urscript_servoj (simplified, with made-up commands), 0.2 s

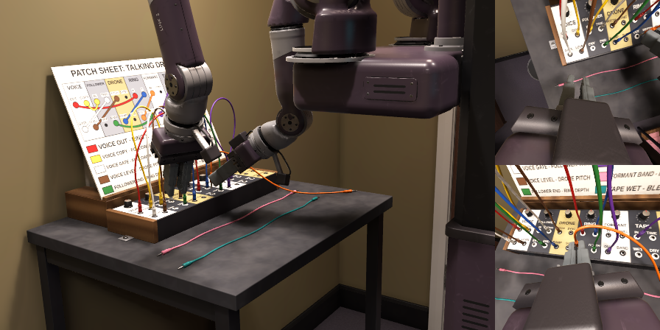R joints -38 41 71 72 21 -57 2, 435 14 84, 77 21 -60, 26 -96 0, 6. L joints 12 41 33 118 -26 -36 -13, 383 200 119, 38 -18 -91, -42 -91 1, 15. Torso joints 842. Base. Camera -351 953 409, 58 -78 -24, -80 -59 -3
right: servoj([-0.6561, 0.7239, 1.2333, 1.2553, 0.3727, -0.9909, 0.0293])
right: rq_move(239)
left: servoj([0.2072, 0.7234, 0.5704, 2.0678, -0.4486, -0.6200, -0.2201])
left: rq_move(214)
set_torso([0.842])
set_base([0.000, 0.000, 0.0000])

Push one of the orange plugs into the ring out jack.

right: servoj([-0.6556, 0.7301, 1.2328, 1.2439, 0.3741, -0.9822, 0.0287])
right: rq_move(255)
left: servoj([0.2159, 0.7229, 0.5650, 2.0682, -0.4597, -0.6141, -0.2172])
